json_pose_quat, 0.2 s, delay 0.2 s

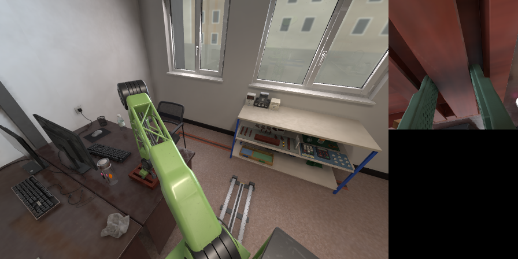R 777 -101 31, 39 13 -91, -31 95 0, 39. Base. Camera 2 133 979, 58 -58 -58, -71 -71 0
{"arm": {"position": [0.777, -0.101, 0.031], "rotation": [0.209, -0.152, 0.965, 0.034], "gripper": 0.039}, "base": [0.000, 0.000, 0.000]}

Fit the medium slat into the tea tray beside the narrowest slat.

{"arm": {"position": [0.777, -0.098, 0.053], "rotation": [0.209, -0.150, 0.966, 0.033], "gripper": 0.054}}
